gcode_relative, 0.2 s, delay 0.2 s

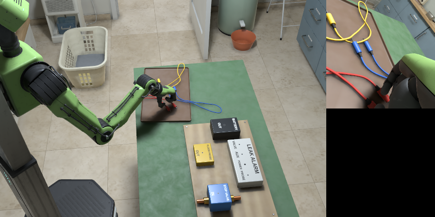R 578 -228 30, 0 -14 -99, 100 -1 0, 8, tips 17 30 106, 18 62 107, 6 43 74, -10 40 65. Base. Camera -297 -1179 1336, 46 52 -72, 72 -69 -3

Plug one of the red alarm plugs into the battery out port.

G91 G1 X-2.1 Y0.4 Z-9.1 A0.5 B0.3 C-0.4 S10.9
M100 (thumb) -0.1 -4.4 2.1
M100 (index) -0.9 4.1 1.5
M100 (middle) 0.0 -0.2 1.0
M100 (ring) 0.0 0.0 2.0
